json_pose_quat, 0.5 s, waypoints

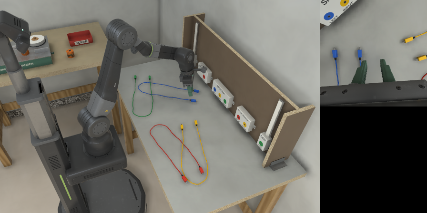R 598 49 932, 17 -13 -98, -56 -83 1, 30. Base. Camera 9 -954 1902, 28 68 -68, 93 -38 0
{"arm": {"position": [0.598, 0.049, 0.932], "rotation": [0.036, 0.952, -0.289, 0.099], "gripper": 0.030}, "base": [0.000, 0.000, 0.000]}

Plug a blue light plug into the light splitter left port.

{"arm": {"position": [0.641, 0.087, 0.901], "rotation": [0.039, 0.940, -0.320, 0.114]}}
